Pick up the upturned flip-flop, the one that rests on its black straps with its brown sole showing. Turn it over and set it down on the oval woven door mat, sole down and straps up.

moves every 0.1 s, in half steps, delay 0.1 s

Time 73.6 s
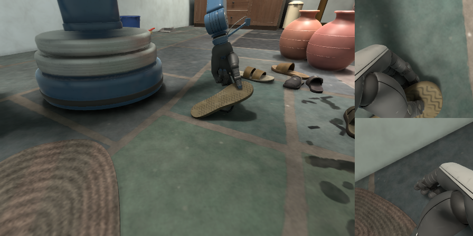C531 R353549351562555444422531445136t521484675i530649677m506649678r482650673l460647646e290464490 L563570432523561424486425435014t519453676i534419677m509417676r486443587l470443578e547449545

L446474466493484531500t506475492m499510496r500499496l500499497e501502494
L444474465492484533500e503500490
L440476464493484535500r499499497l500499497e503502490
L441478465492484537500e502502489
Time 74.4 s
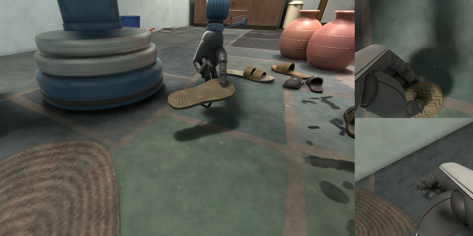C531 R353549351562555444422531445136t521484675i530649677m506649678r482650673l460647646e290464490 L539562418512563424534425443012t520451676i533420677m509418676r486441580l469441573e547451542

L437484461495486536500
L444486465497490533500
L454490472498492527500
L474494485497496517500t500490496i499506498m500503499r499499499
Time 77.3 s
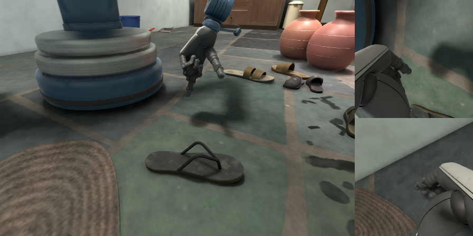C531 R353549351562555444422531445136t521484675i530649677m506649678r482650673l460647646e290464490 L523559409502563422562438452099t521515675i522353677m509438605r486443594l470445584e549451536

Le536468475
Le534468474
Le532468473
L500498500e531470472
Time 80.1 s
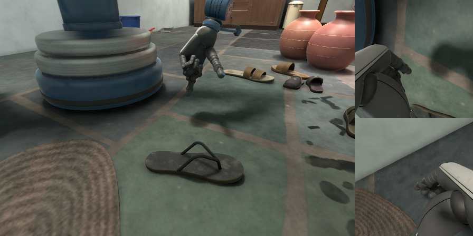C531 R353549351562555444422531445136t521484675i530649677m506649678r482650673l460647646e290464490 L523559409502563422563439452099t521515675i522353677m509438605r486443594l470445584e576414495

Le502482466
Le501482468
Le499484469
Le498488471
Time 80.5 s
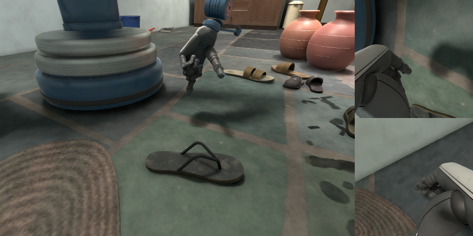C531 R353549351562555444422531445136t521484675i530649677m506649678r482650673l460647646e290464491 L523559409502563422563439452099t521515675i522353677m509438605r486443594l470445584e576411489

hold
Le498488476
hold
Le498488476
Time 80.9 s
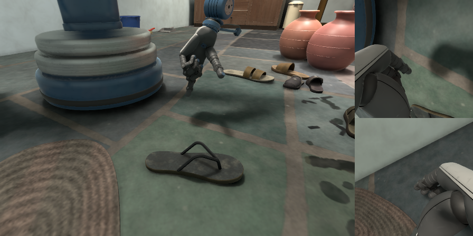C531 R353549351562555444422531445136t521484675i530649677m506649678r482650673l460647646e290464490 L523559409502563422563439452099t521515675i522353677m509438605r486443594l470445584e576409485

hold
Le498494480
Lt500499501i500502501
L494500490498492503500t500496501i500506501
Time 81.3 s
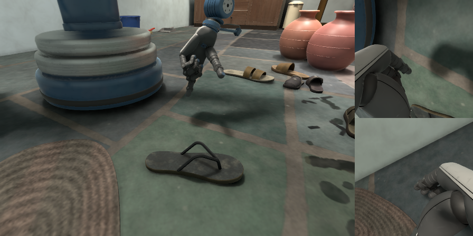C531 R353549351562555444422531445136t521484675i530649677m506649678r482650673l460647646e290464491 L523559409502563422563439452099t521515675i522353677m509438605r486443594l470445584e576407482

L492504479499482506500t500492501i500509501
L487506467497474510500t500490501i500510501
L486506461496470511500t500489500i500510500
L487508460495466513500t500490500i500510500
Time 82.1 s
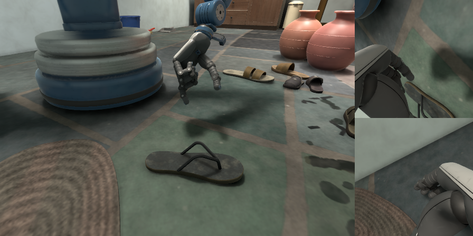C531 R353549351562555444422531445136t521484675i530649677m506649678r482650673l460647646e290464491 L519562395523562425584448483063t522492677i522377678m509438605r486443594l470445584e570426496

L487506460494462515500t500496500i500504500
L487508462494460515500t500501500i499500500
L487506460492462514500t500493500i500506500m500500499r500500499l501500499
L488508461492462514500t500499500i500501500m499500500r499500500l501500500
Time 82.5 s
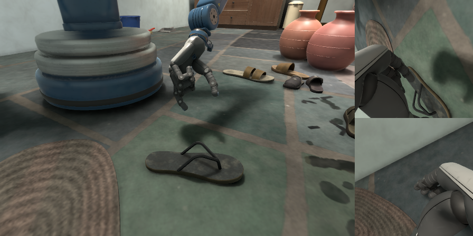C531 R353549351562555444422531445136t521484675i530649677m506649678r482650673l460647646e290464490 L517564387535563431590458508058t522488677i521380678m509438605r486443594l470445584e561441504

L487506460492462514500t500499500i500501500m500500501r499500500
L488508461493460512500t499500500i500499500m500500501r500500501
L487506460493460512500t500499500
L488506461495460513500t500499500
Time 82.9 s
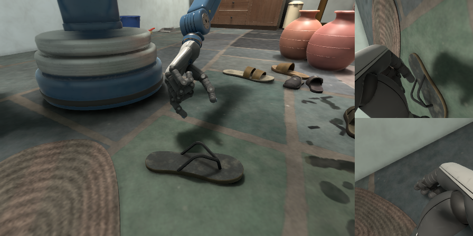C531 R353549351562555444422531445136t521484675i530649677m506649678r482650673l460647646e290464490 L515566379546565440589467533055t521486677i521382678m509438606r486443594l470445584e548456510

L488506461493460512500
L488506461493462512500
L487506462493462512500
L489504459495460513500
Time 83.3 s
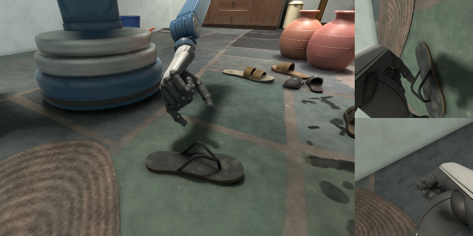C531 R353550351562555444422531445136t521484675i530649677m506649678r482650673l460647646e290464490 L513568372554568451579477556054t521485677i521382678m509438606r486443594l470445584e530470512

L486506457495460513500
L489506456493460512500
L488508458493462512500
L486506457495462513500
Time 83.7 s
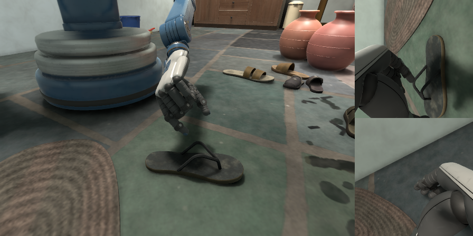C531 R353550351562555444422531445136t521484675i530649677m506649678r482650673l460647646e290464490 L511569364559573464563487577054t521485677i521382678m509438606r486443594l470445584e510480509

L487506455495462513500e393526453
L488506453495460513500e393520446
L488506453496462511500e396512441
L486504457496466511500e416506441
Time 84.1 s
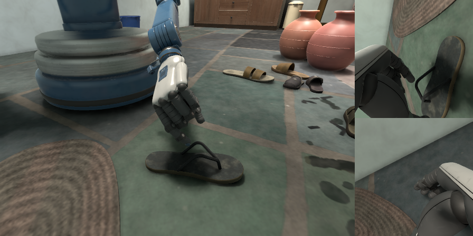C531 R353550351562555444422531446136t521484675i530649677m506649678r482650673l460647646e290464490 L509572355558578478541495591054t521485677i521382678m509438606r486443594l470445584e490486500

L490504462495470509500e446498447
L493504468496476507500e466496455
L492502474497482505500e474496461
L495498485
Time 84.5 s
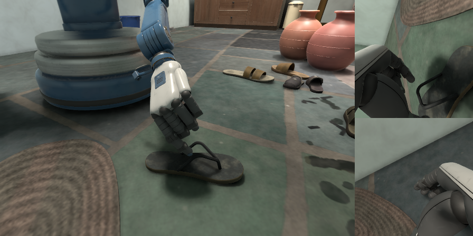C531 R353550351562555444422531445136t521484675i530649677m506649678r482650673l460647646e290464490 L508573348556582488523499597054t521485677i521382678m509438606r486443594l470445584e478486489

hold
hold
L500498500
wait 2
L504510498e514496492
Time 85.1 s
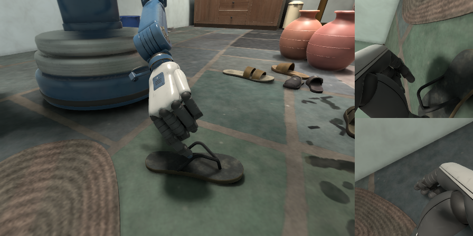C531 R353550351562555444422531445136t521484675i530649677m506649678r482650673l460647646e290464491 L507573347556582489521500598054t521485677i521382678m509438606r486443594l470445584e476486486

L509522496e527494486
L515534495e524492479
L515536495e510494476
L512538495499498502500e501494475
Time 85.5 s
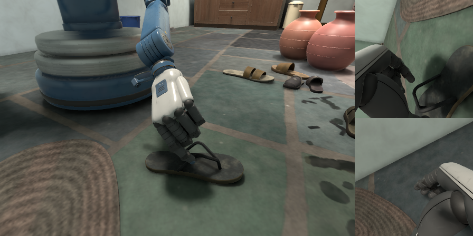C531 R353550351562555444422531445136t521484675i530649677m506649678r482650673l460647646e290464491 L509578346556582489520499598054t521485677i521382678m509438606r486443594l470445584e479485484

L513534494e499494474
L512530495e500494477
L511526497t500498500i500501500e498494480
L508520498t500495500i500504500e499494483
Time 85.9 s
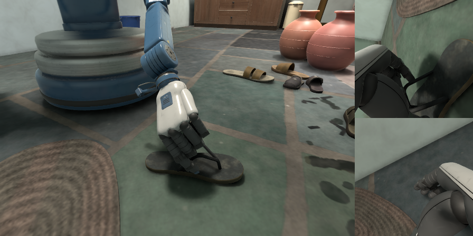C531 R353550351562555444422531445136t521484675i530649677m506649678r482650673l460647646e290464491 L512586345556582489519500598054t521485677i521382678m509438606r486443594l470445584e479484479

L505516499
L503508499t500496500i500504500
Lt500496500i500505500
Lt500496500i500505500
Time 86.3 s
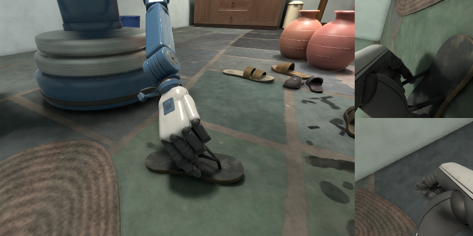C531 R353550351562555444422531445136t521484675i530649677m506649678r482650673l460647646e290464491 L513589345556582489520500598047t522480677i521386678m509438606r486443594l470445584e479483476

Lt500496500i500505500
Lt500496500i500506500
Lt500496500i500506500
Lt500496500i500506500
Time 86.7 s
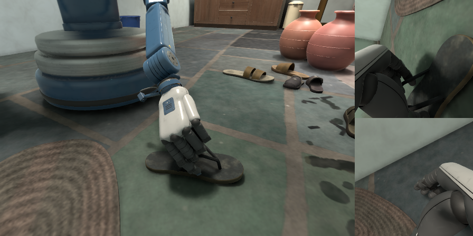C531 R353550351562555444422531445136t521484675i530649677m506649678r482650673l460647646e290464491 L513589345556582489520500598039t521476677i522393678m509438606r486443594l470445584e479483476

Lt500495500i500506500
Lt500495500i500506500
Lt500495500i500506500
Lt500495500i500506500
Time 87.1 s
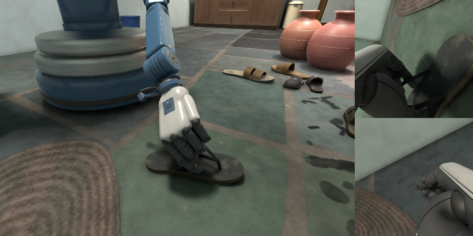C531 R353550351562555444422531445136t521484675i530649677m506649678r482650673l460647646e290464491 L513589345556582489520500598030t521470677i522400678m509438606r486443594l470445584e479483476

Lt500501500i499506500
Lt500499499i500503499
Lt500494499i500507498m500500497r500500498l500499498
Lt501487498i501510498m500501495r500500496l501500496
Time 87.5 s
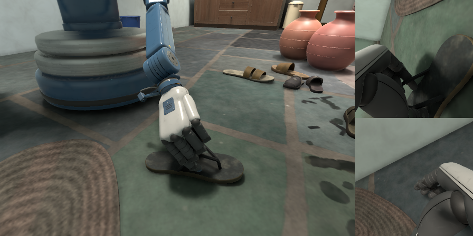C531 R353550351562555444422531445136t521484675i530649677m506649678r482650673l460647646e290464491 L513589345556582489520500598027t521470676i522404678m509438606r486443594l470445584e479483476

Lt501486498i501510498r500500496l501499496
Li501510498m500500495r500500496l501499496
Lm500500495r500500496l501499496
Lt500490498r500500496
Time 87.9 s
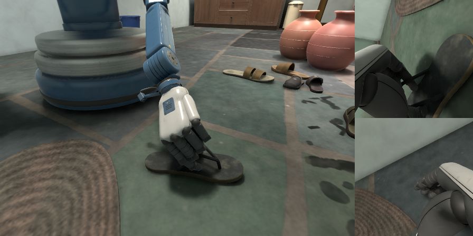C531 R353550351562555444422531445136t521484675i530649677m506649678r482650673l460647646e290464491 L513589345556582489520500598020t522464676i522407677m509439600r486443589l470444580e479483476

Li501509498m500500496r500499496l500499497
Lm500500496r500499496l500499497
hold
Lm500500496r500499496l500499497
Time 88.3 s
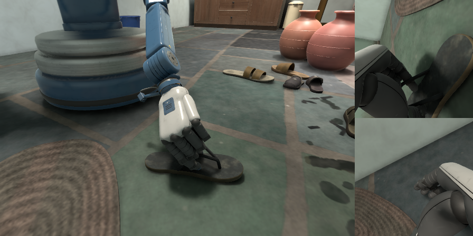C531 R353550351562555444422531445136t521484675i530649677m506649678r482650673l460647646e290464491 L513589345556582489520500598017t522462675i522409677m509439594r486442584l470442576e479483476

hold
L498492499t500492499i501508498m500499497r499499497l500499498
L498486499
L496480500m500498498r499498499l500499499
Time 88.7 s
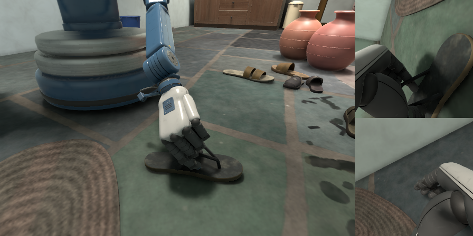C531 R353550351562555444422531445136t521484675i530649677m506649678r482650673l460647646e290464491 L512588345556582489520500598016t522461675i522410676m509438590r486442581l469441573e479483476

L496478500
L494472499
L494468499t501492499r500498499
L493468500
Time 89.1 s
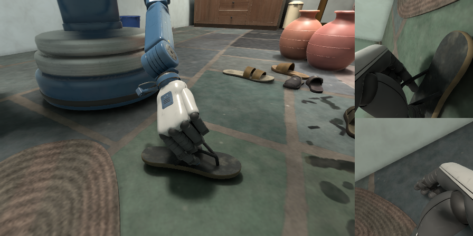C531 R353550351562555444422531445136t521484675i530649677m506649678r482650673l460647646e290464491 L512584345556582489520500598015t521460675i523411676m509436589r486440580l469440572e479483478

L494470499
L496474500
L497478498
L497486501
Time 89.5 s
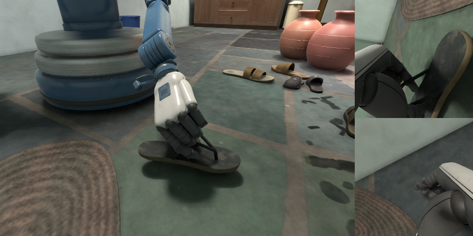C531 R353550351562555444422531445136t521484675i530649677m506649678r482650673l460647646e290464491 L510578345556582489520500598014t522459675i523411676m509436589r486439579l469440572e480484481

L498494499i500508499
hold
hold
hold
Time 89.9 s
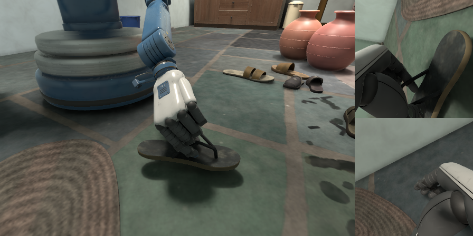C531 R353550351562555444422531445136t521484675i530649677m506649678r482650673l460647646e290464491 L510577344556582489520500598014t522459675i522411677m509437589r486439579l469440572e480484481

hold
hold
hold
hold
L479492497497506501500
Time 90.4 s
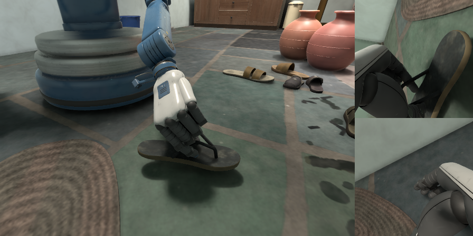C531 R353550351562555444422531445136t521484675i530649677m506649678r482650673l460647646e290464491 L510577344556582489520500598014t522459675i522412677m509437589r486439579l469440572e480484481

L455486494496512500500
L429482490495520501500
L416480489494524503500t500491498i501509498
L406482486492528502500
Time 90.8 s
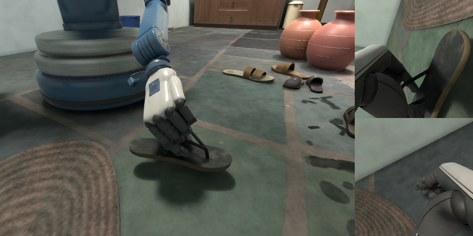C531 R353550351562555444422531445136t521484675i530649677m506649678r482650673l460647646e290464491 L502576343555582483527502596014t522459675i522412677m509437589r486439579l469440572e479485484

L399486487492528502500
L397492485492528502500
L397494485492530505500
L399498487492530505500
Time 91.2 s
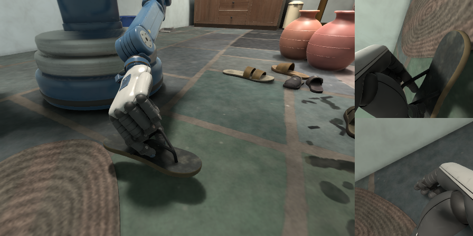C531 R353550351562555444422531445136t521484675i530649677m506649678r482650673l460647646e290464491 L482573339550581469544507589013t521458675i522412677m509437589r486439579l469440572e479485486

L400498488492530505500
L396500487492530505500
L398500484491530504500
L397500485491530504500
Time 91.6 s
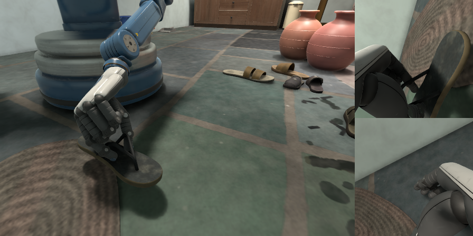C531 R353550351562555444422531445136t521484675i530649677m506649678r482650673l460647646e290464491 L461573336541580456561512578013t521458675i522412677m509437589r486439579l469440572e481485483

L399502487491530507500
L400502485491530507500
L404506485492530505500
L411514485494528503500
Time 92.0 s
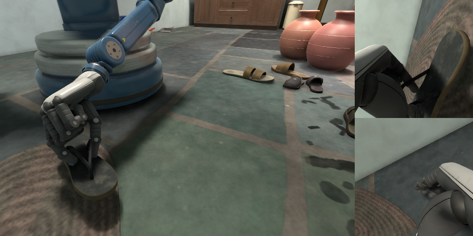C531 R353550351562555444422531446136t521484675i530649677m506649678r482650673l460647646e290464491 L440574332529577444575518564012t521458675i522412677m509437589r486439579l469440572e481483476

L427524487495524504500
L449538493497516505500
L470544496498510503500
L485540498
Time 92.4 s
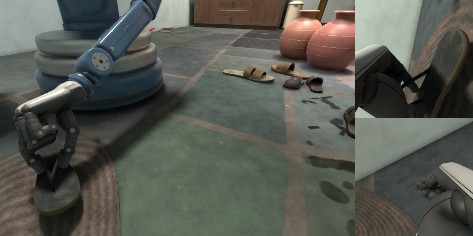C531 R353550351562555444422531446136t521484675i530649677m506649678r482650673l460647646e290464491 L424579330519575437584521551012t521458675i522412677m509437589r486439579l469440572e477480466

L490532497499504502500
L496526500
L497518501
L499510502t502497500i501505499m500499500
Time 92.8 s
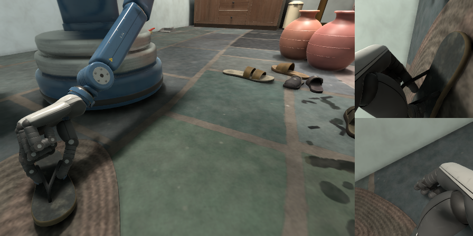C531 R353550351562555444422531446136t521484675i530649677m506649678r482650673l460647646e290464491 L421586329516575436585522548012t520457675i522412677m509437589r486439579l469440572e470478460

Lt503497500i501506499
Lt503496500i501508498
Lt503494499i501509498
hold
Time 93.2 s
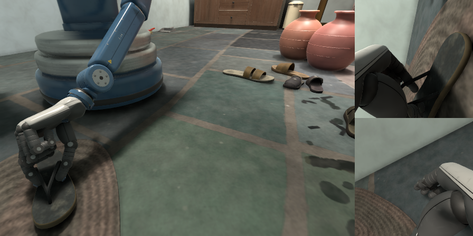C531 R353550351562555444422531445136t521484675i530649677m506649678r482650673l460647646e290464491 L421587329516575436585522548012t520457675i522412677m509436588r486439579l469440572e469477459

L500498500
hold
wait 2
L500498500500500500500
hold
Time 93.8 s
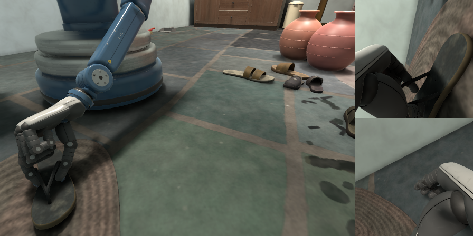C531 R353550351562555444422531445136t521484675i530649677m506649678r482650673l460647646e290464491 L421587329516575436585522548011t520457675i522413677m509436588r486439579l469440572e469477459

hold
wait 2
L501498503t502497500i501504499
L504500505t500501500i500501500
L504502505i500499500r501500500l499500500
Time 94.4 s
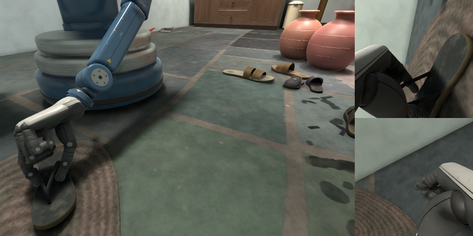C531 R353550351562555444422531445136t521484675i530649677m506649678r482650673l460647646e290464491 L421587329517576437585521548011t520457675i522413677m509436588r486439579l469440572e469477459

hold
Lt500501500i500500499
Li500501500r499500500l501500500
Lt501506501i500497500m500500501r499500501l501500501
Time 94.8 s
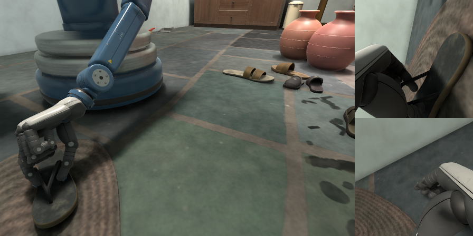C531 R353550351562555444422531445136t521484675i530649677m506649678r482650673l460647646e290464491 L421587329517576437585522548014t520458675i522409677m509436589r487439580l468440572e469477459

Lt502514501i500489500m500499505r499502506l502502505
Lt502521501i500483500m500502509r500502505l502504507
Lt503525501i500480500m500501508r500503509l501502504
Lt504527501m499500508r500500505l501503505
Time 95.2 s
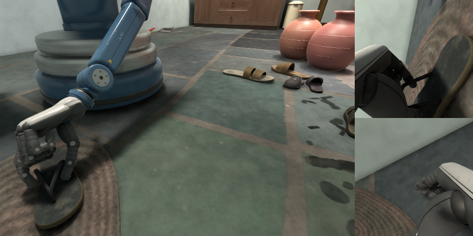C531 R353550351562555444422531445136t521484675i530649677m506649678r482650673l460647646e290464491 L421587329517575436585522548032t519469675i522395677m509437595r486441585l470444577e469477459

Lt505528500i500491500m499501507r499499505l501502504
Lt506528499i500493501m500501507r500500503l501502504
Lt506524499r500500503
Lt508519498r500501502l500499502
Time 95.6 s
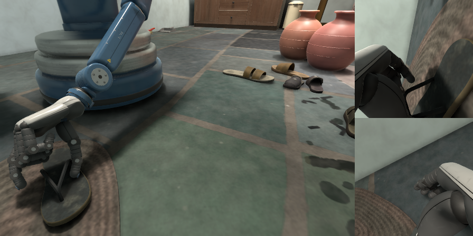C531 R353550351562555444422531445136t521484675i530649677m506649678r482650673l460647646e290464491 L420586329517575436585522548062t519492676i522382678m509438604r486441591l470446582e469477459

L507506504t509513499r500501502
Lt510507500
Lt510503501r500501501l500499501
Lt508501501
